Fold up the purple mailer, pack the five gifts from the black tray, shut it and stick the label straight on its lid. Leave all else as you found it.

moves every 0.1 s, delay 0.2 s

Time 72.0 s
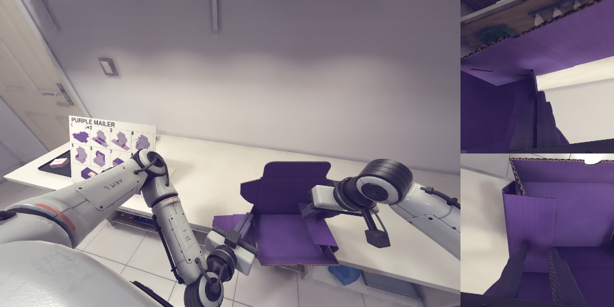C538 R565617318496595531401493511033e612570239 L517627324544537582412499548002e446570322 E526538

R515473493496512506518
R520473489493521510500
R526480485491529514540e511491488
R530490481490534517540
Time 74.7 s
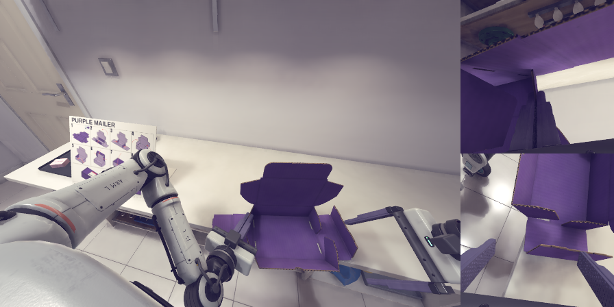C538 R588622296463589526502473596128e622575205 L517627324544537582412499548002e446570322 E526538

R471500501
R473503501500499500486
R477506501
R484507501499500500471
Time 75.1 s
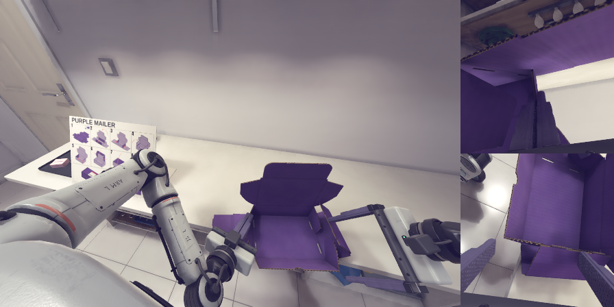C538 R575619296463589528503470596128e621577207 L517628323544537582412499548002e446570322 E526538

R491507502
R497505505499500501484
R501505508498500501500
R501506508497500500486
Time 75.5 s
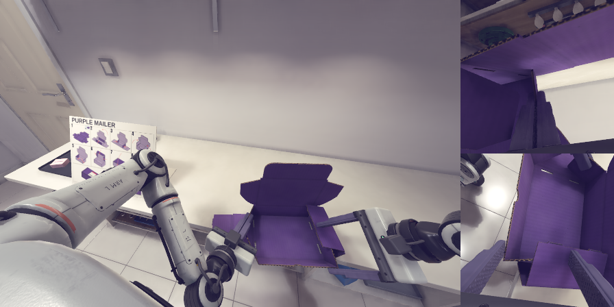C538 R567621297463589528502470595099e619579210 L517628324544537582412499548002e446570322 E526538

R501506509496500500500
R501506508495500501500
R501507508494501501500
R502508508494501500500
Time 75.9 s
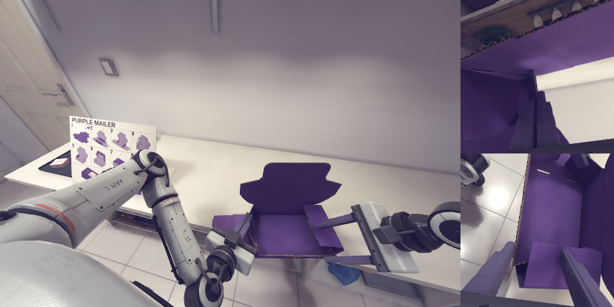C538 R567621300463589526502472596071e618580215 L517628324544537582412499547002e446571322 E526538

R502508505
hold
hold
R503505500497496500490
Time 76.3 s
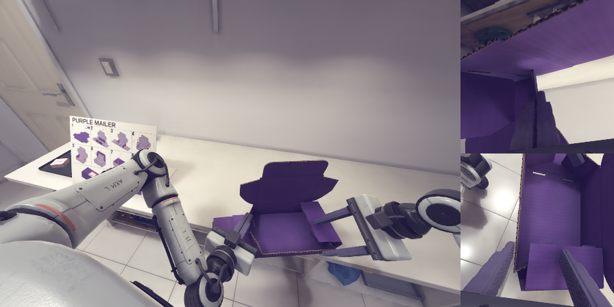C538 R567621303462590522502477597070e616580220 L517628324543537582412499547002e446571322 E526538

R503503501497492500483
R502502503498494500500
R500502505
R499502505
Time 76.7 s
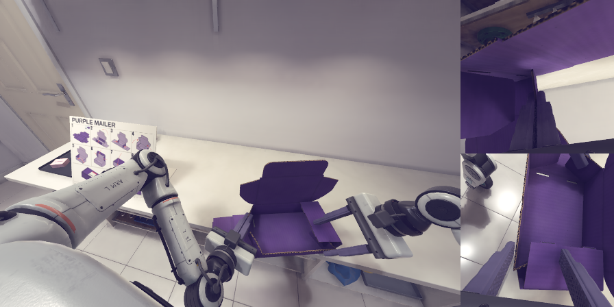C538 R568621303461590519496478597070e616579221 L517628324543537582412499547002e446571322 E526538

R499502505
R499503505500500500500
R499505503
hold
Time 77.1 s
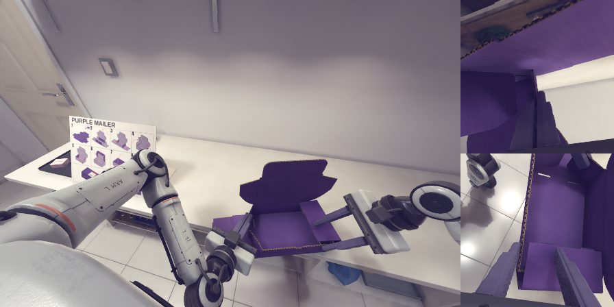C538 R568621305461591517494479598053e615579224 L517628324543537582412498547002e446571322 E526538

hold
hold
R501503500500500500523
R501503497500500500536
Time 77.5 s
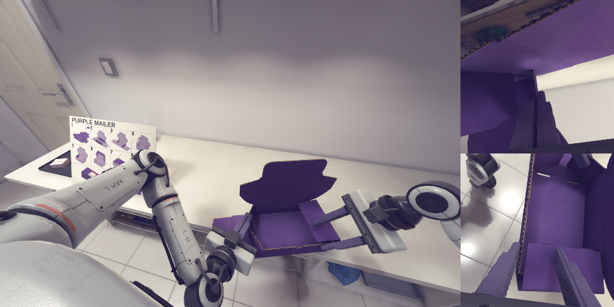C538 R567622305461591517494479598054e615579224 L517628324543537582412498547002e446571322 E526538

R502505493501498500500
R504507490502494499540
R509509490505484497540
R513510494509474495527
